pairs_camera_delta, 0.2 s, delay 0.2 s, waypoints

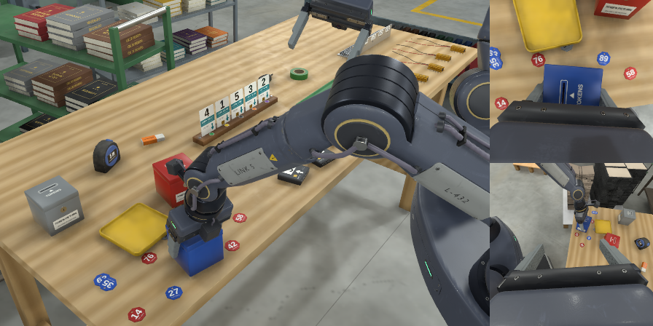R 147 -217 919, -43 89 -16, -87 -37 33, 110. L -101 153 935, -21 61 76, 80 -35 50, 80. Camera 700, 0 -82 -57

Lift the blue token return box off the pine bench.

R: position x=+0 y=+0 z=-1 rotation rx=+0.0 ry=+0.0 rz=+0.0 | L: position x=+0 y=+2 z=+1 rotation rx=-0.3 ry=+0.1 rz=-0.2 grip=+18
